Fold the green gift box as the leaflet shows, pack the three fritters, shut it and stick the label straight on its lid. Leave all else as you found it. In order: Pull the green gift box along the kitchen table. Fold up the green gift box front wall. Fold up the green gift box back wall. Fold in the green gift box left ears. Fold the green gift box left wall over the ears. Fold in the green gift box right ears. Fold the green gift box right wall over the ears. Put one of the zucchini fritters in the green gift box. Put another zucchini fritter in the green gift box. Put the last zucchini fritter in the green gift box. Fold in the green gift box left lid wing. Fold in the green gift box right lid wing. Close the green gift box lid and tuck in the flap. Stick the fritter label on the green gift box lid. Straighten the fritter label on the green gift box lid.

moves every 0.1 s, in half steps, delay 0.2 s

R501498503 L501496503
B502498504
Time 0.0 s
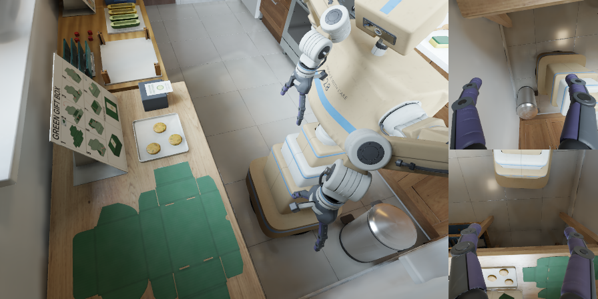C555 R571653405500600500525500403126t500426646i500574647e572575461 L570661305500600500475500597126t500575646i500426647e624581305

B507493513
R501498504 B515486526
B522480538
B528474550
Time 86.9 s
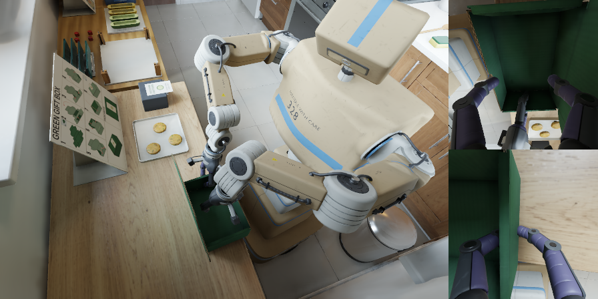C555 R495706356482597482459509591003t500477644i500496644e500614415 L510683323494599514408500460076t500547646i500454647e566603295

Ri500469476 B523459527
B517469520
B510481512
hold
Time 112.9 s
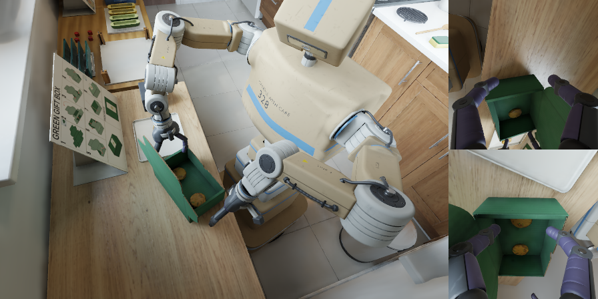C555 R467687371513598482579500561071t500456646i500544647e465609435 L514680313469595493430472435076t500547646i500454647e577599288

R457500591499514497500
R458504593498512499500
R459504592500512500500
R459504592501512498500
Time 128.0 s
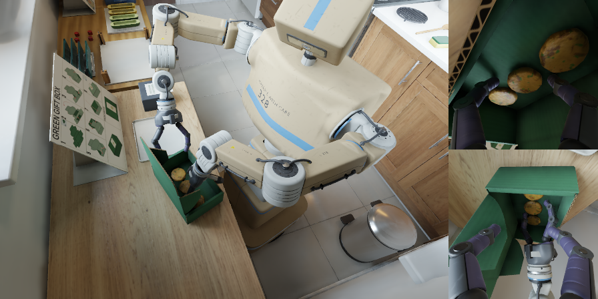C555 R470678365512580441586522546073t500457646i500546647e458616461 L483708349468595505485501401075t500546646i500454647e545623313

R488504460
R493502477t500496500 Lt500500499i500498501
R500500494499500502500t500496500
Rt500495500
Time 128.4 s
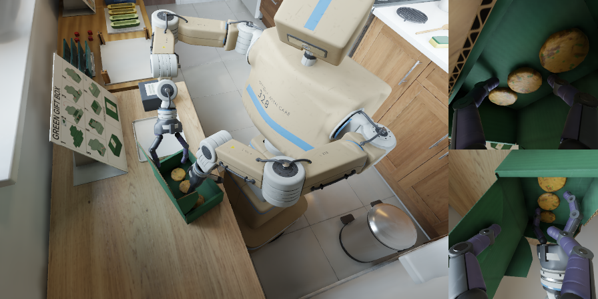C555 R468679356506577436587527541073t500457646i500546647e458618454 L483708349468595505486501401076t500546646i500454647e545623314

R500498500 Li500498502
R503494503499500502500t500504500i500495500 Lt500500501
R516482522497496508500
R525466538496490513500t500505500i500495500e501474536
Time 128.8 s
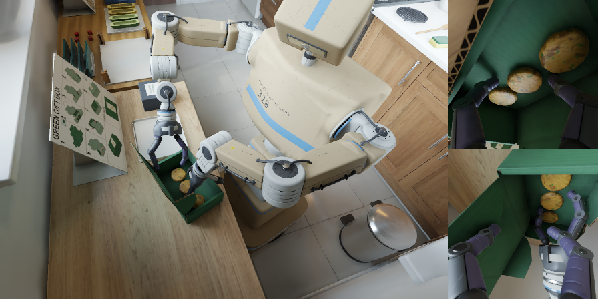C555 R468679355505577436587528541074t500456646i500546647e458618453 L483708349468595506486501401076t500546645i500454646e545623313

R517446531494486519500i500495500
R503430516492482525500t500505500i500492499
R493424496491480527500t500511499i500484498 Li500497501
R489420484493480527500t500499500i500500501
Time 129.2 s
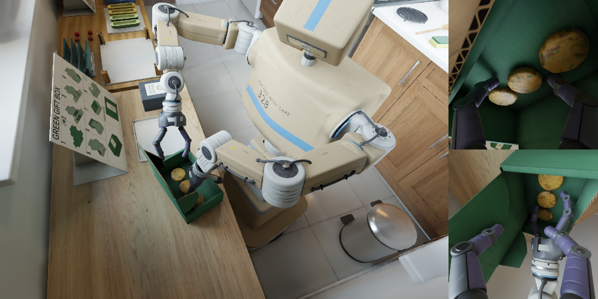C555 R471672361502575434581538545063t500461646i500540647e458613460 L483708349468595506486501401076t500546646i500454647e545623313

R489416469491480527500t500494501i500505501
R491416457491480527500t500493501
R490426448491482527500t500498500
R486438442492486523500 Lt500501500
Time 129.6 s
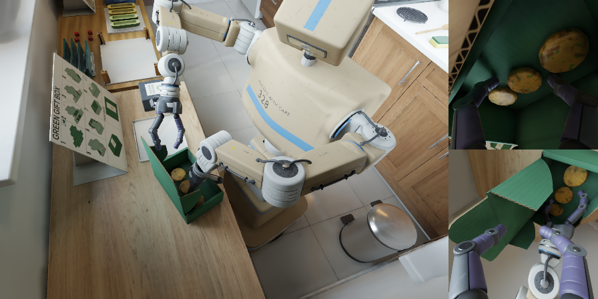C555 R468655357497570429564556553055t500464646i500535647e460605461 L483708349468595505486501401076t500546646i500454647e545623313

R481460437494490517500
R477482429494492513500
R473496423494494511500
R476508428495496509500e515506437
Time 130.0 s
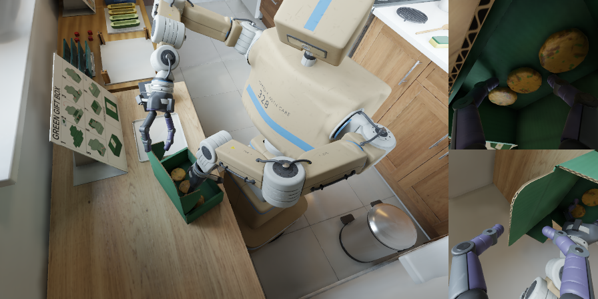C555 R464642345495566425547568557060t500462646i500538647e463599451 L483708349468595505486501401076t500546646i500454647e545623313

R491528459493498508500
R506548494490500511500 Lt500501501
R513550513487500515500
R516536516485496518500i500499499 Lt500502501
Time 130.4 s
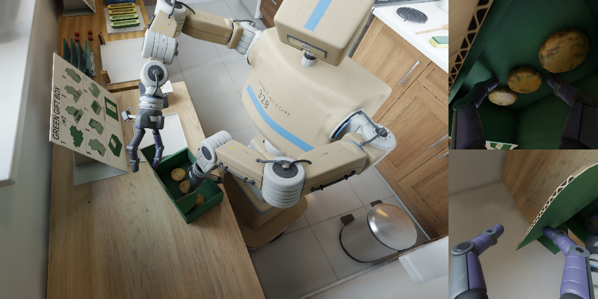C555 R460644331494563423540573556061t500462646i500539647e465601440 L483708349468595506486501401076t500546646i500454647e545623314

R520522517483494524500
R523512518480492527500
R523506520480492529500
R521506520482490530500i500500501 Lt500502500
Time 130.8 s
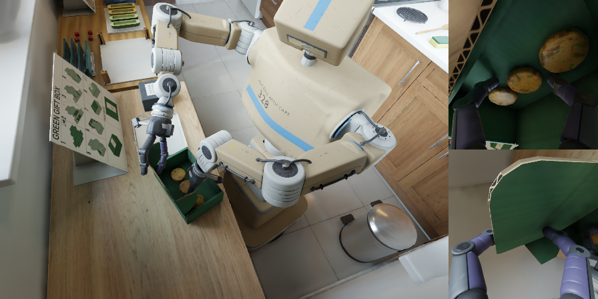C555 R463652333487553416527583549060t500461646i500538646e461609446 L483708349468595505486500401076t500546646i500454647e545623314

R518506516483488530500i500500501
R514506515486488529500t500503500
R510506514488486530500i500496500
R506506515489484532500t500507499i500491499
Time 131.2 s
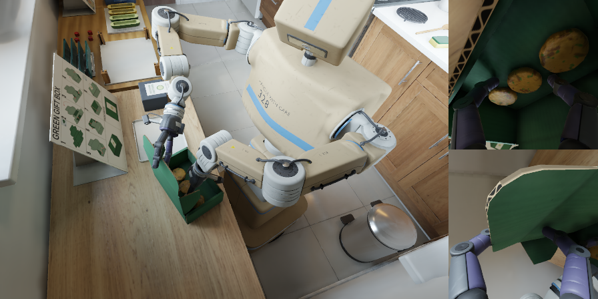C555 R467652337484538409505593538062t500459646i500537646e458615453 L483708349468595505486501401076t500547646i500454647e545623314

R504504514493484534500e496520524 Lt500502500
R504504512495484534500i500494499e498514518 Le495500509
R504502512495482534500t500503500i500498500e497516520 Le495502509
R504504512495482534500t500501500i500501500e497516520 Lt500502500e496508507
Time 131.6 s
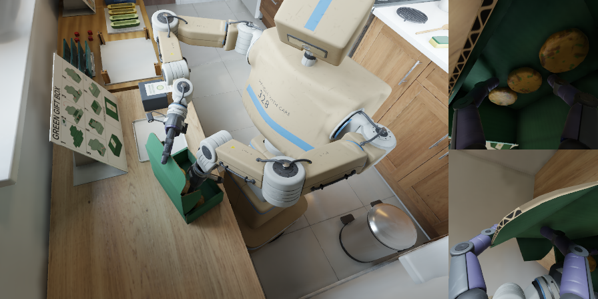C555 R469653340487529405480593531056t500460646i500533646e457620459 L483708349468595505486501401076t500547646i500454647e545623314

R502504511497482533500i500503501
R502506511499482534500t500500501i500504501
R502508511497484535500i500505501
R502512511494488536500t500502500i500506501 Li500496501
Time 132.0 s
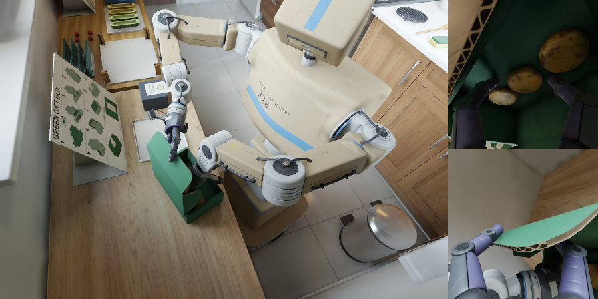C555 R471654342493525403455586525053t500461646i500530645e457622462 L483708349468595505486501401076t500547646i500454647e545622314

R503516509494490536500 Lt500501500
R503522509492492535500i500507501
R504532508487498532500
R503540505485504527500
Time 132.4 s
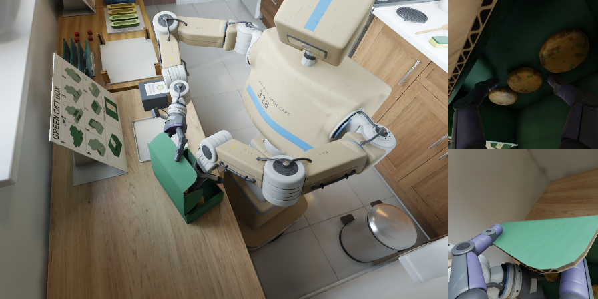C555 R472656345496521402433572518054t500460646i500530645e457625465 L483708349468595505486501401076t500547646i500454647e545622314

R500548500487510515500
R499546497491510503500t500505500i500502501
R501530498496506501500
R500512500
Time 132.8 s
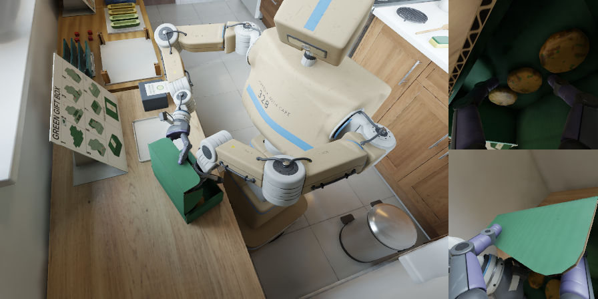C555 R472663346490511401422561514057t500458646i500532645e458638464 L483708349468595505486501401076t500547646i500454646e545622314

hold
Li500496501
R501504498
R499506497
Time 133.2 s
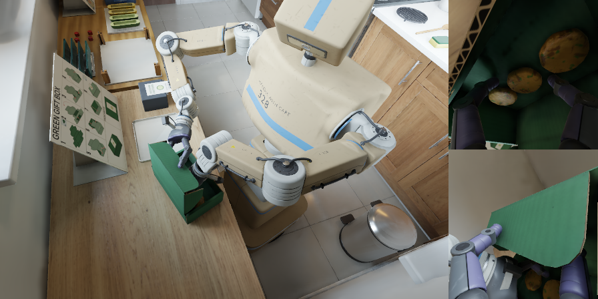C555 R472667346488509401422561515056t500459646i500531646e459642463 L483708349468595505486501401076t500547646i500454646e545622314

R497510497e501500492
R499508497e501498492
hold
hold
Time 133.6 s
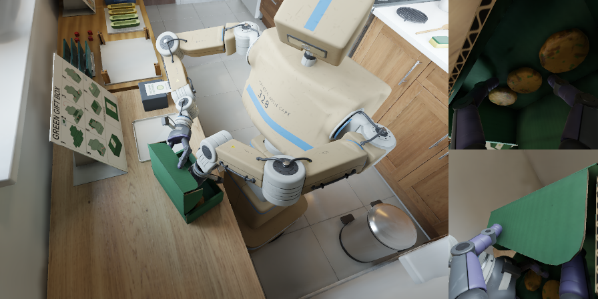C555 R472668345488508401422561515055t500459646i500530646e459642463 L483708349468595505486501401076t500547646i500454646e545622314

hold
R502472511504504495500
R504442527508506488500 Li500495501
R507432530510506482500t500502499i500506500
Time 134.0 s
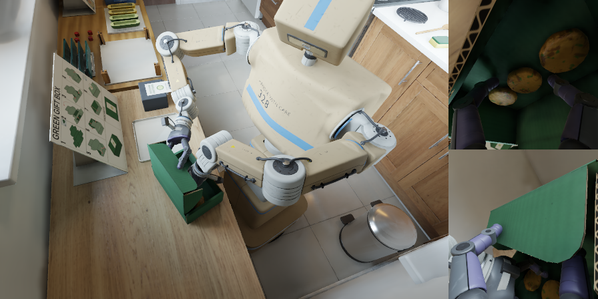C555 R472668346487509401423562516056t500459646i500531646e459642463 L483708349468595505486501401076t500546646i500454646e545622314

R508440526511508479500 L506506500
R512454521513510475500 L515472499498502499500
R516462520516510472500 L527430496498506499500i500496501
R520466522516510472500e510400491 L537406498498510499500t500499500i500501500
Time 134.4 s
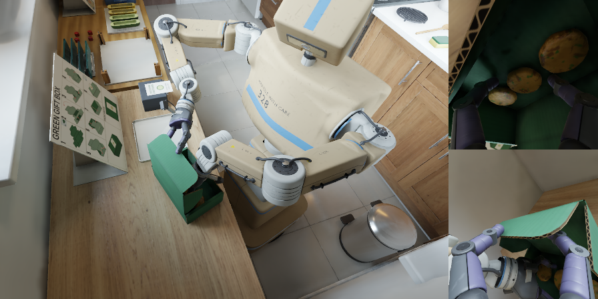C555 R472655352483518403434571525059t500462646i500537646e457630469 L484707349469595505486501401078t500547646i500452647e545622314

R518466521517512470500e517392487 L548406501498512499500i500504499
R517472518519512468500e524398485 L559420505498514499500
R515472518519514468500e528408486 L568432504499518497500
R512474515518514470500e530422487 L569450489499522496500
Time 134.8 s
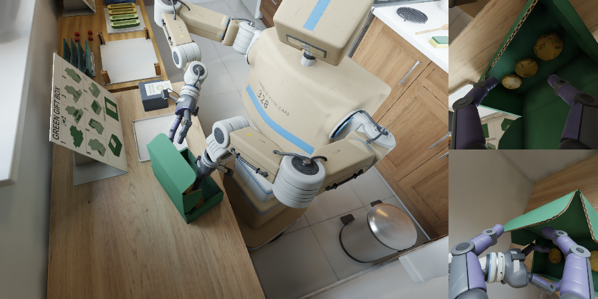C555 R476648357481532407454580538060t500462646i500538646e459610469 L492689349469595506478499402077t500547646i500453647e550611309

R511476510519514468500e529434489 L565468471499526496500
R509478503519514468500e527446488 L556486451501532496500
R507482498517512468500e523460487 L552498439501534498500
R504484493517512470500 L546506433499534497500
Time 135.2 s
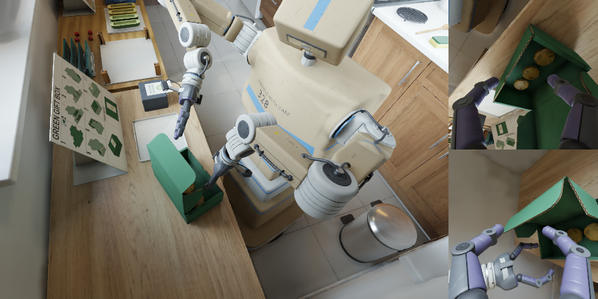C555 R478643360482548414478583551060t500462646i500538646e465593467 L506680345471595511461499408076t500546646i500454646e559603300

R503486492517512470500 L537508434496532499500
R501486492517512468500 L519510432495530503500
R501486492517512470500 L499514434494524504500
R501486492516512472500 L476516435490518509500
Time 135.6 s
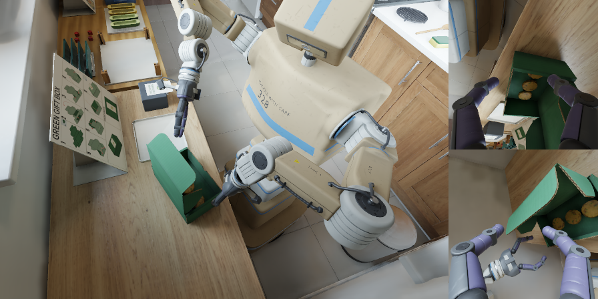C555 R478641359487562423503578562060t500462646i500538646e470585464 L514682330475595517439498420076t500546646i500454646e572605288

R499488491516512472500 L457518435489512513500
R499488491515512469500 L442520434488508517500
R499488491515512469500 L436522434487506519500
R501488492517512470500 L428522438489504520500e482524504
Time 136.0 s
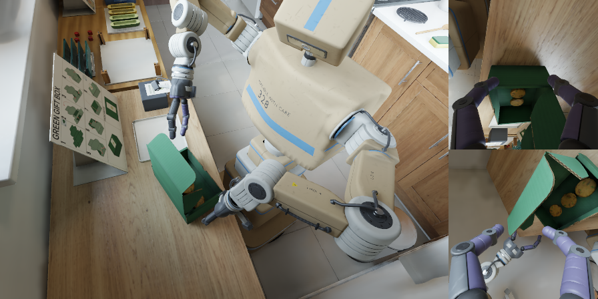C555 R478639357496573432526567570060t500462646i500538646e471583460 L507686315470594514430489429076t500546646i500454646e577609284

R501488492517514470500 L424524443493502521500e479526506
R499488491515514469500 L421526452499500523500e477534507
R499488491515512469500 L417528457503498522500
R499490491516510472500 L417528472506496521500
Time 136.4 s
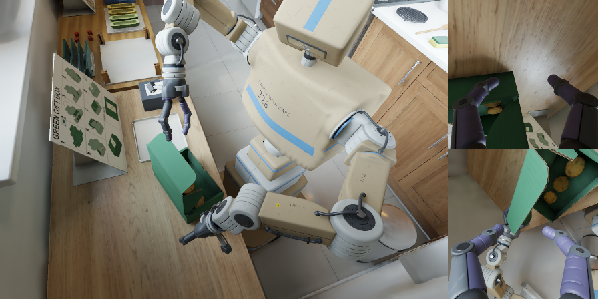C555 R478637355508580440547550573060t500462646i500538646e472582454 L490692302458590511431475432076t500546646i500454646e573614285

R498490489517512470500 L417528489510496520500
R497496484515514469500 L422524518515498518500
R494502481514512471500 L428520543518500516500
R489506475514512471500 L433518566519502513500
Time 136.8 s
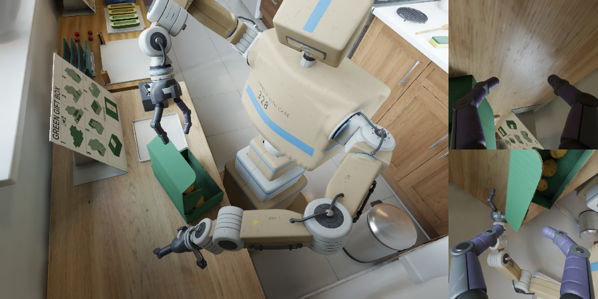C555 R477635352522583449563528572060t500462646i500538646e474583446 L472699297446583516435471430076t500546646i500454646e565624289

R487512470517512470500 L442516573520504509500
R486516468517512470500 L464508551513502506500
R484518465515514469500e529538413 L489500520505500504500
R484516465514514471500
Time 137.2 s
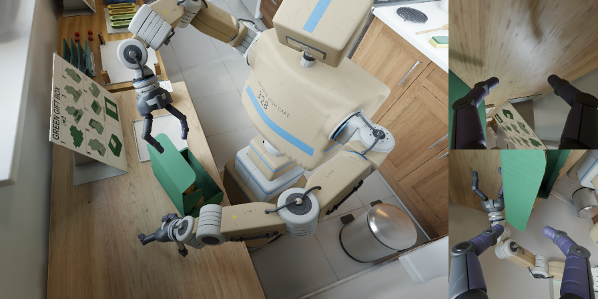C555 R475637346538582456573502568060t500462646i500538646e477587433 L458703310441576528435477427076t500546646i500454646e555633299

R487516468513512475500
R495510484508506484500 L503498503
hold
R503500505
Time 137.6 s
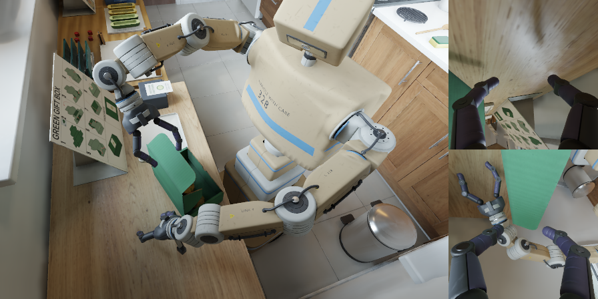C555 R472641338551577461577480560060t500462646i500538646e483598414 L458703310440575529436477427076t500546646i500454646e554633301

hold
hold
hold
hold
R506498508
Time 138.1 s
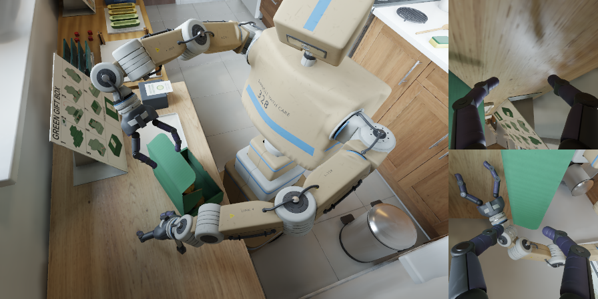C555 R471641338551576461577479560060t500462646i500538646e484600412 L458703311440575529436477427076t500546646i500454646e554633301

R506498513
hold
hold
hold
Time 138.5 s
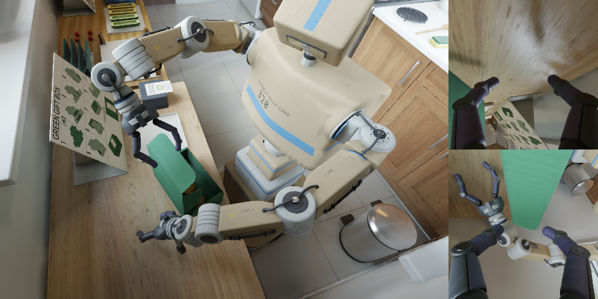C555 R472641339551576461577479560060t500462646i500538646e483599413 L458703311440575529436477427076t500546646i500454646e554633301

R497518497 L496498518
R491536490500502500500 L489498532
R501538503 L486498535
R518534516 L488496536
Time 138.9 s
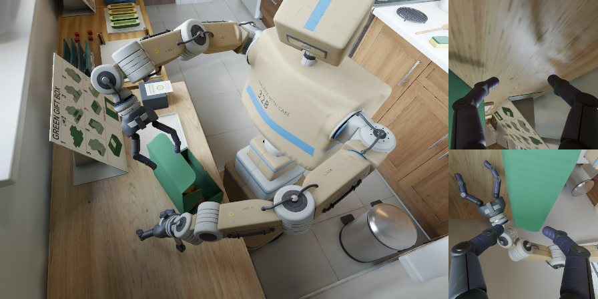C555 R470644338551576461577479560060t500462646i500538646e483601412 L457703313440575529436477427076t500546646i500454646e553634301

R533530528 L491496533
R541528535e459488554 L495496526
R545526536 L497496522
R543526536i500500501 L495498521
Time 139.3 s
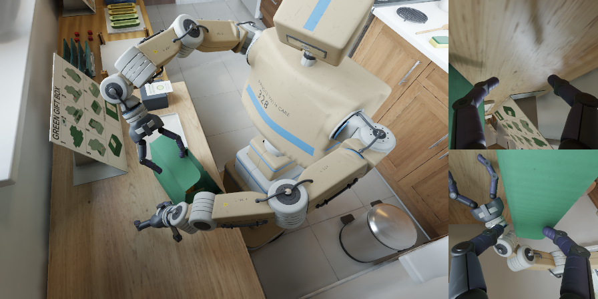C555 R474652341551576460578479559060t500462646i500538646e479601416 L453703320440575529436477427076t500546646i500454646e550634305

R543530536499500504500 L496498520
R542534533498500506500t500500501 L498496518
R538536530496498505500 L500496513
R537538527494498506500
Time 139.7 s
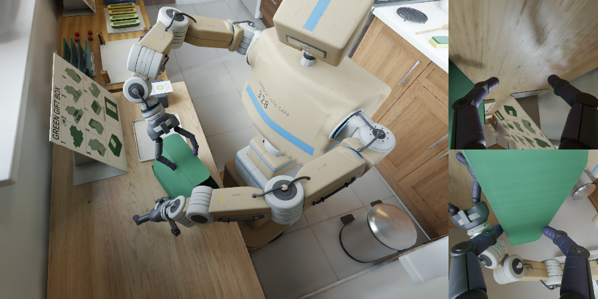C555 R483658348549577459578481559061t500461646i500539647e468603431 L452703324440575529436477427076t500546646i500454646e549634308

R533540526492500512500
R532542523488500517500t500503500i500496499
R528544522484500522500i500494499
R523542518482500523500t500503500i500491499
